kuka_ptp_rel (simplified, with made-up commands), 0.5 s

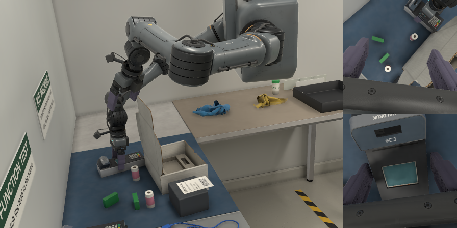R joints 66 7 -91 42 -61 -14 -80, 604 -87 34, 13 5 -99, 36 -93 0, 92. L joints 96 51 -81 119 -74 -5 -61, 506 144 391, 39 -32 -86, -64 -76 0, 94. Torso joints 496. Base. Camera 311 1341 797, 3 -93 -37, -100 1 -10

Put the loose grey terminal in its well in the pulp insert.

R: GRIP(67.7)
